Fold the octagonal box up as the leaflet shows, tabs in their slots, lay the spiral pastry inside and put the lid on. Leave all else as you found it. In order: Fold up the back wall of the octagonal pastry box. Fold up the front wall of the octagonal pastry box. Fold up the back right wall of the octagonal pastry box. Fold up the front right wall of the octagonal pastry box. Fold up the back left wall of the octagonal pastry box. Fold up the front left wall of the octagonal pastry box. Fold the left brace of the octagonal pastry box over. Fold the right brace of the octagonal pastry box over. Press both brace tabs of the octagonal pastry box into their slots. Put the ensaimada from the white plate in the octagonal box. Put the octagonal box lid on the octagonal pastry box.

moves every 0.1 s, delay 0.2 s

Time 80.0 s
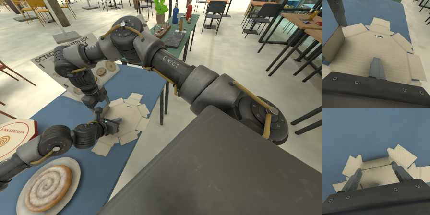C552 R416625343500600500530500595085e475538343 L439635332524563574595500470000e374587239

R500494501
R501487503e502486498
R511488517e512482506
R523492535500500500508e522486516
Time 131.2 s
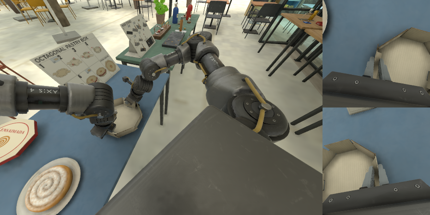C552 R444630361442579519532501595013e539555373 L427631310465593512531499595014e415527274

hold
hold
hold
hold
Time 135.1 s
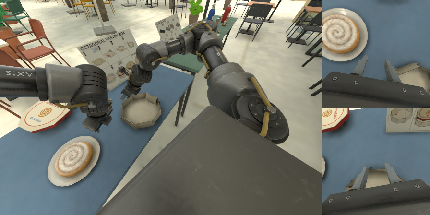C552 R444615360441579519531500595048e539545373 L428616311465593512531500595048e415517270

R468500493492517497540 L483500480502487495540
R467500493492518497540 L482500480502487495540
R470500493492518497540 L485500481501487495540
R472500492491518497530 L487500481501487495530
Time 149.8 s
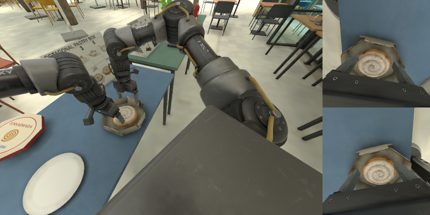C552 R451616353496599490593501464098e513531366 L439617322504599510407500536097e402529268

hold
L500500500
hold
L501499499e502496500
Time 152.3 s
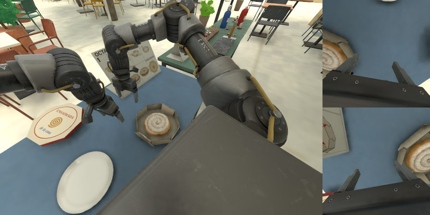C552 R451616353496599490593500464098e513530365 L439616322504599510407500536097e403526267

R484499496501495508460 L478488475499516506500
R479499494501494510460 L471484467499520507500
R480498493501494511460 L472484466499520507500
R481497494501494511472 L473485467499519507500e483477475
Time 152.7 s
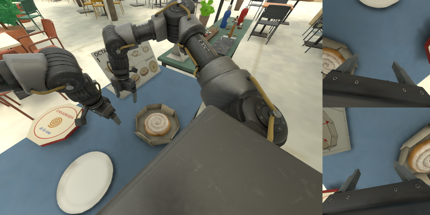C552 R448616352491599490594505467088e513531365 L435613317501600509411496545097e399523264

R481498495501494511500 L474485469499519507500e485477475
R481498496501495510500 L473485469499520507500e486478474
R480498495501495510500 L472485468499520507500
R480498494501494511500 L472485468499520508500
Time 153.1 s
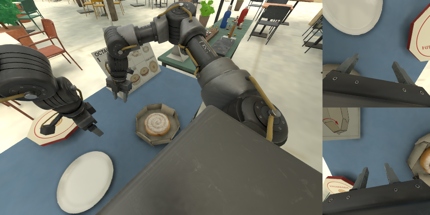C552 R440615350477597490595520475046e515533367 L424607304493599509428489568097e392514254

R480498494501494511500 L472484468499519508500
R482498494500494511500 L474484469499519507500
R481498494500494511500 L473485469499519507500
R481497494501494511500 L473485469498520507500
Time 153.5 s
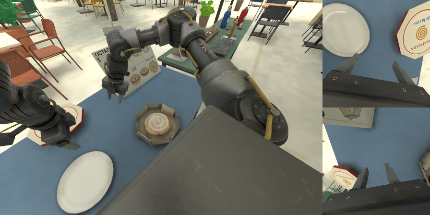C552 R432614348464593489593534483046e516536368 L413601291486598512451483586097e386506242

R481497494501494510500 L473485469498520508500e488485462
R481497495501494510500 L473484469499519508500e489487460
R481497495501494511500 L473484469499519507500e487490456
R481497494501495511500 L473484469499519507500
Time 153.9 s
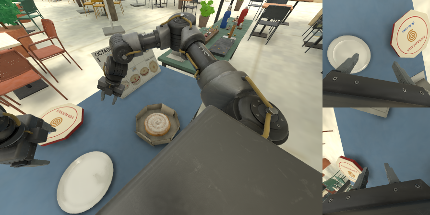C552 R425613345452587486588547491046e517540369 L402595278480597515479481596097e380501227

R481497494501495511500 L473485469499520507500
R481498494501494511500 L473485469499520508500e490496449
R481498494501494511500 L473484469499520508500e496494445
R482498494501494510500 L474484469499519507500e496498442
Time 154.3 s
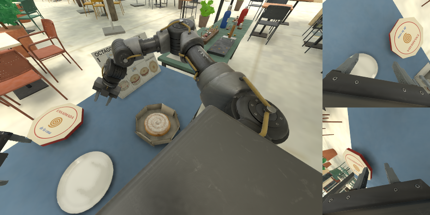C552 R418612343443580483581558498046e517544369 L393589267475595519504481598097e374498208

R482497494501494510500 L475484470499519507500e494507441
R481497494501494510500 L474485470499519507500e493515442
R481499493500494511500 L474485469499520507500e495521440
R482499494500495511500 L474485469499520508500
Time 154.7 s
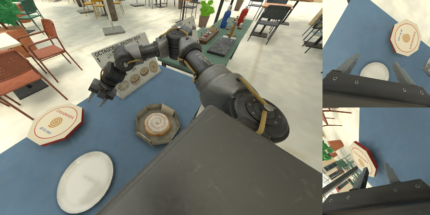C552 R409611341432570479571570506046e516549369 L380582253472592527536484592097e372498184

R483500494501495511500 L474484470499520508500
R483501494501494511500 L474484470499519508500
R484504494501494510500e496516498 L474484470499519507500
R489509496501494510500e499518499 L474485470499520507500e505535456
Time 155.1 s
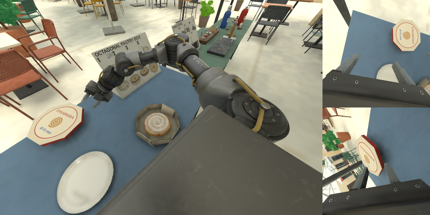C552 R403611338425561474560579511046e515556369 L371576242471590533559489580097e370509160

R495512498501495510500e503520499 L477486472499519507500e506530464
R500508500500497507500 L486490482499512505500
hold
L499499500
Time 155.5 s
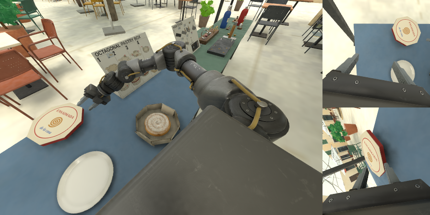C552 R397614336419549468546587518046e514563369 L360569228473587541581497559097e373523142

R500500500
hold
hold
R488515495
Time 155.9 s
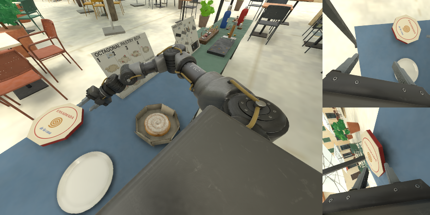C552 R397615336418547467543588518046e514565368 L358569226473587542583499555097e373525140

R477530490
R473532488
R476522491500500500496
R482512493500500501500
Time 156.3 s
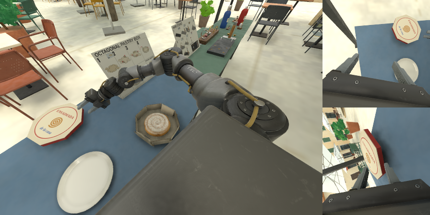C552 R394618335418547466543588518046e509569366 L358568226473587542583500556097e372525140

R487507494499501503483
R494498497497501509500
R499491500494500515493
R503486502493500517500
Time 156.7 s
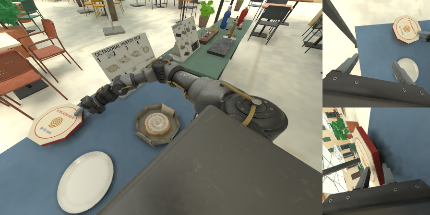C552 R385627331418545466542589517028e502575362 L358569226473587542583499556097e373525140

R504485502493500517490
R504488501495500513490
R503495501498500507495
R501498501 L500500500
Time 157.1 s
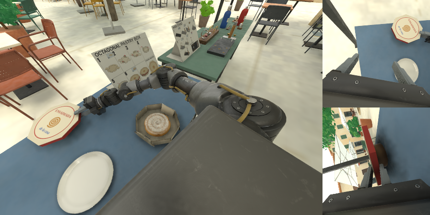C552 R385622331410524463522597509019e507584361 L358569226473587542583499556097e373525140

hold
hold
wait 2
R501478500e502484507
R504458500e507470513
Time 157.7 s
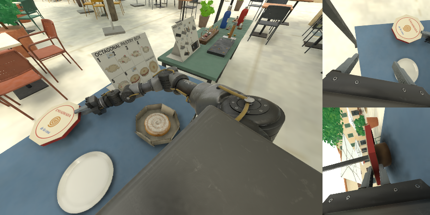C552 R385621331409517463516599507018e509587361 L358569226473587542583499556097e373525140

R517451502500498500500
R532465504499495500500
R545479506499493501500
R551491506500492501500
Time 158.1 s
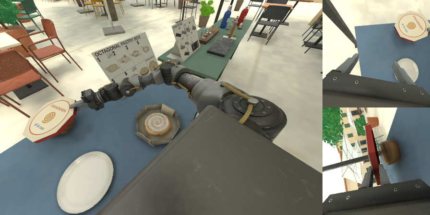C552 R388608332409518462516598507017e512578365 L359568226473587542583499556097e373525140

R553498505500492500500
R553499505500493500500
R554500505499493501500
R554501505499493501500e546493502
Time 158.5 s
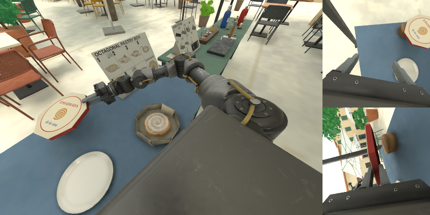C552 R407602334413517454515598508017e529573370 L358568226473587542583499556097e373525140

R554501505499493500500e544491500
R553500505500493500500e544491498
R553501505500492501500e543492496
R553501504500492501500e542492494
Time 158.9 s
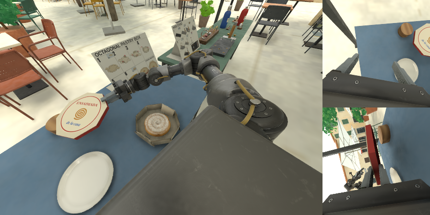C552 R429603336418517446514599509017e548570372 L358569226473587542583499556097e373525140

R553501505500493500500e540489493
R553500505500493500500
R553500504499493500500
R553501504499492500500
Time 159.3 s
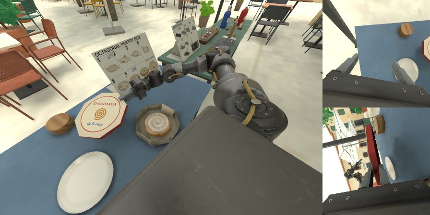C552 R450603338423517438513599511017e565566370 L358569226473587542583499556097e373525140

R553501504499492501500
R552501505500493501500
R553501504500493500500
R552500504500493500500
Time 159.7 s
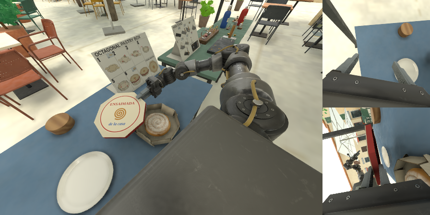C552 R471602340430516431512599511017e580563365 L358568226473587542583499556097e373525140

R552501504499492500500
R550503504499492501500
R544514504500493501500
R533522504500494500500
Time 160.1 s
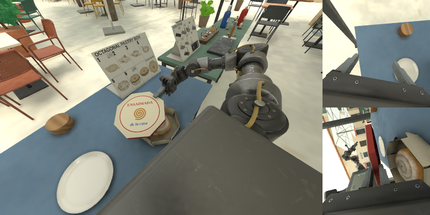C552 R492603342436516425511599512017e592560359 L358568226473587542583499556097e373525140

R519518502500495500500
R507508501
R501502500500499500500
hold
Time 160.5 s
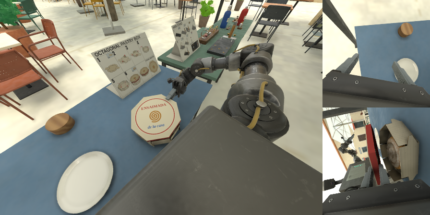C552 R506609343442516420509599513017e594559358 L358568226473587542583499556097e373525140

hold
R500508500499499501500
R501516499
R501517499
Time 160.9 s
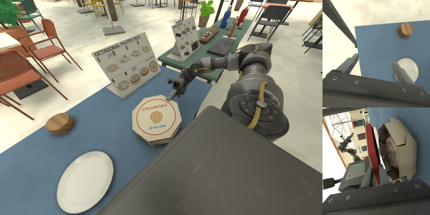C552 R507609344443516419509599513017e594559359 L358568226473587542583499556097e373525140

R501512500
R502506502
R504503505
R504501507
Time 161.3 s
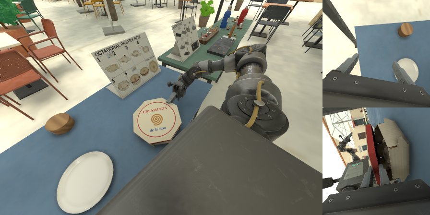C552 R507615343444515418508599512017e591561360 L358568226473587542583499556097e373525140

R504500507
R504499506
R504500505499499500500
R503505504498499501500
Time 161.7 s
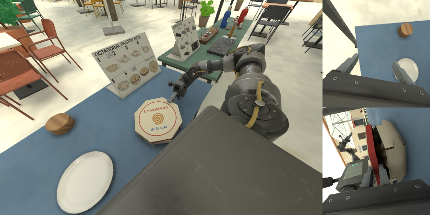C552 R508616346444515419508599512017e590561360 L358568226473587542583499556097e373525140

R502509504497500502510
R501506502499501501509
R500499501502502499512
R500496500506501496500
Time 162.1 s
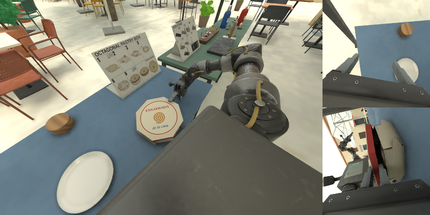C552 R510618348444512418507599510018e588562362 L358568226473587542583499556097e373525140

R500497500509501493506
R500500501511500492500e503484499
R501503503513500491500
R502507502513500491500
